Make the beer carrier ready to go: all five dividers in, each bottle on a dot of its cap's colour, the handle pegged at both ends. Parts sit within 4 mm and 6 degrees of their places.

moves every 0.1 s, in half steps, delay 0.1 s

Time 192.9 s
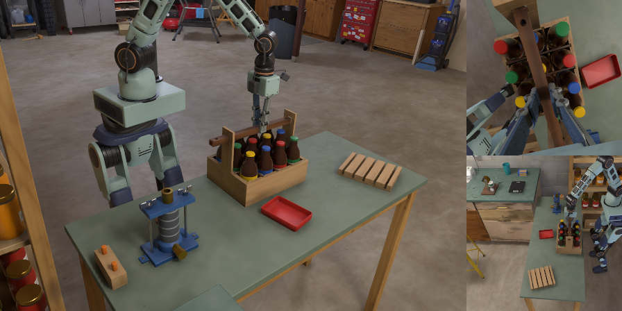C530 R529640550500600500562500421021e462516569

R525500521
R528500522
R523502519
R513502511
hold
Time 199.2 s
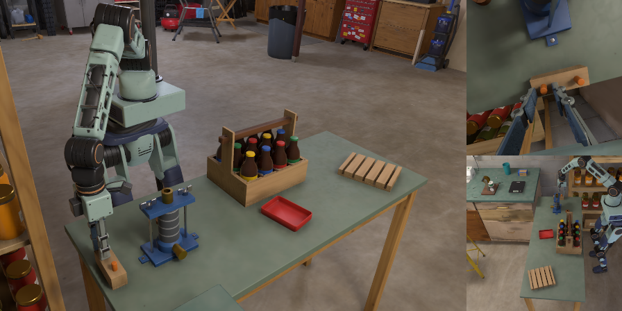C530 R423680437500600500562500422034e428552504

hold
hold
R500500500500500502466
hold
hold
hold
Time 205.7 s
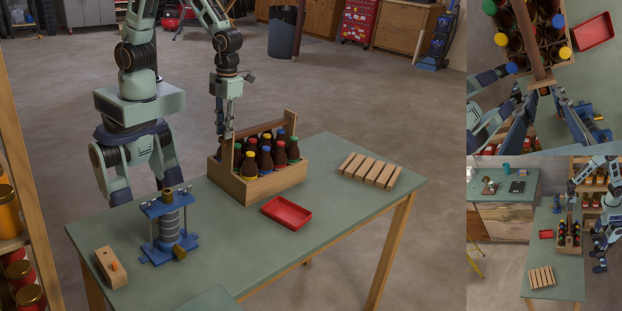C530 R498635526499600500562500422030e444509566

hold
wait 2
R497486497500500500504
R492474492500502500500
R478478475500510500500
R461490456500516500500
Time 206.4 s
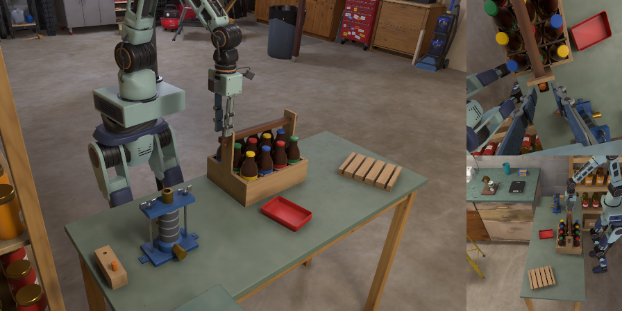C530 R497631525499600500561500421034e442508567

R446502439500522500500
R436508429500530500500
R432510422500534500500
R434510423500536500500
R438512428500536500500
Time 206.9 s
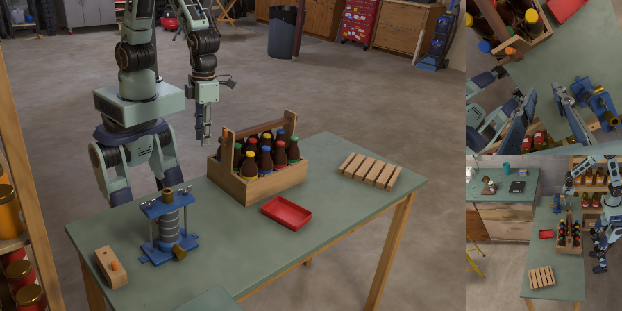C530 R481632506500600500538500408034e439509562

R440512430498536500500
R445512431498536500500
R445512435500536500500
R447510434500536500500e513514466
R449510434498536500500e513516466
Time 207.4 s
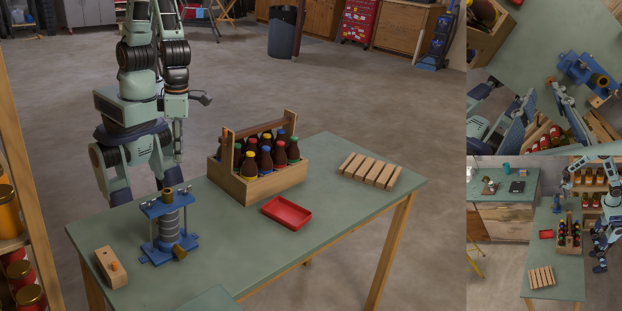C530 R466636488500600501505501400034e440512553

R452510435498536500500
R450512436500536500500
R449512434500536500500
R451512433498536500500
R453510431498536500500
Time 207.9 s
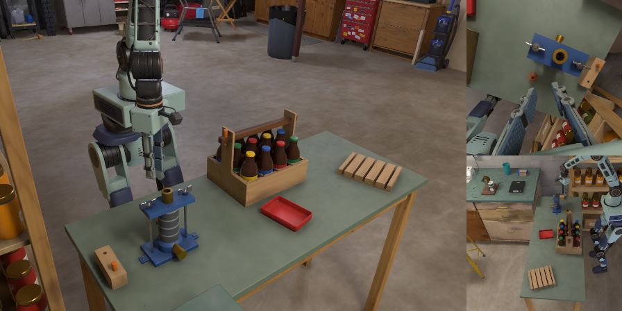C530 R452639469500600501470501404034e442518541

R452510427500536500500
R451514423500536500500
R452518421498536500500
R455524416498536500500
R458532411498534500500
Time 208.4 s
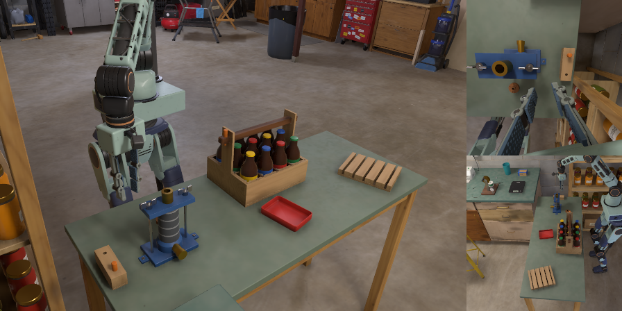C530 R440642451500600501443501418034e442528526

R469546413498530500500
R481560420498524500500
R495574437498518500500
R502582454498512500500
R506576474
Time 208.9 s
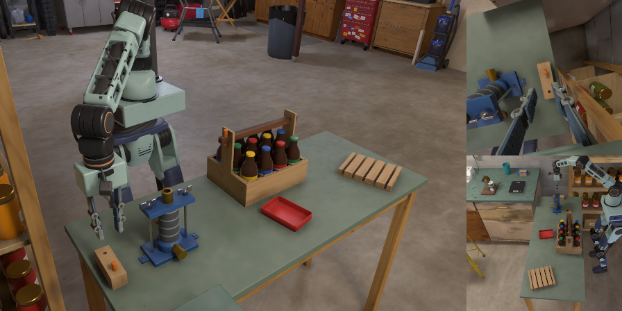C530 R433658428499600501423501437034e440549508

R504560491
R503532497
R502510500498500499500
hold
hold
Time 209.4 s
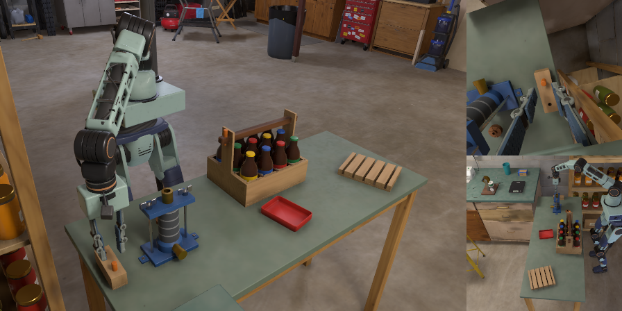C530 R434669425500600500422500438034e440559503

hold
hold
R500498502
hold
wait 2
R500526500
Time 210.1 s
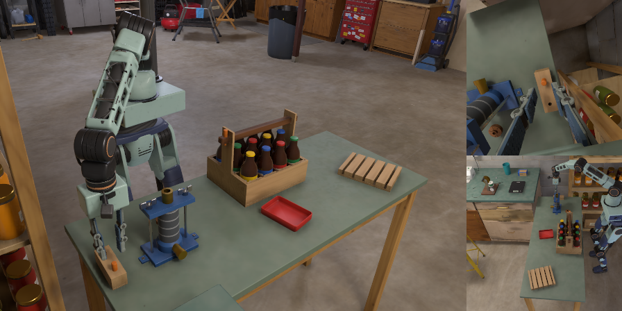C530 R434668426500600500422500438034e440558503

R500550500e508530490
R500554500
R500540498
R500522500
R500508500
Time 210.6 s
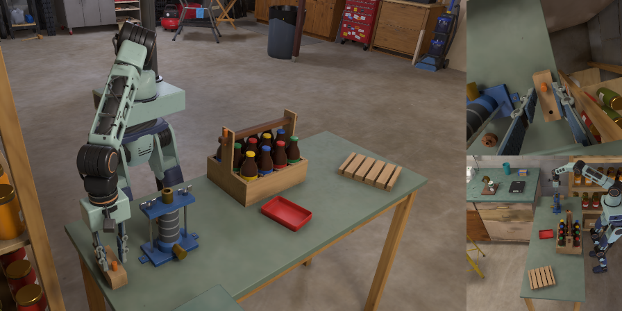C530 R434679426500600501422500438034e441564501

hold
hold
R500500500500500500466
hold
hold
